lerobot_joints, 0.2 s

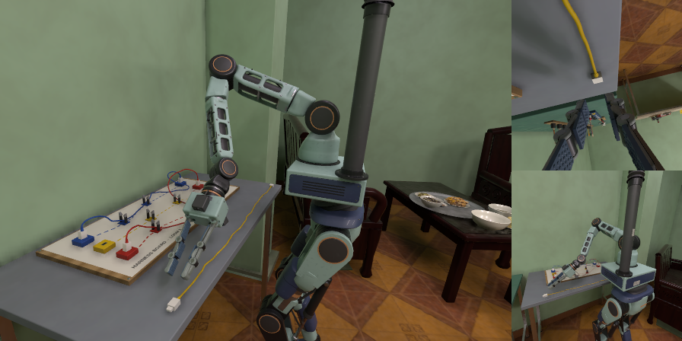R joints -4 66 42 128 -30 -30 134, 261 467 71, -2 82 -58, -100 -4 -1, 28. Torso joints 393. Base. Camera -54 883 456, 31 -90 -29, -94 -34 4
{"j1.pos": -4.3, "j2.pos": 66.0, "j3.pos": 41.8, "j4.pos": 128.4, "j5.pos": -29.8, "j6.pos": -29.7, "j7.pos": 133.8, "grip.pos": 20, "t1.pos": 393.0, "forward.pos": 0.0, "left.pos": 0.0, "turn_left.pos": 0.0}

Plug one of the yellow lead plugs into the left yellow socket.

{"j1.pos": -4.8, "j2.pos": 66.5, "j3.pos": 41.6, "j4.pos": 128.0, "j5.pos": -29.6, "j6.pos": -30.0, "j7.pos": 133.6, "grip.pos": 20, "t1.pos": 392.9, "forward.pos": 0.0, "left.pos": 0.0, "turn_left.pos": 0.0}
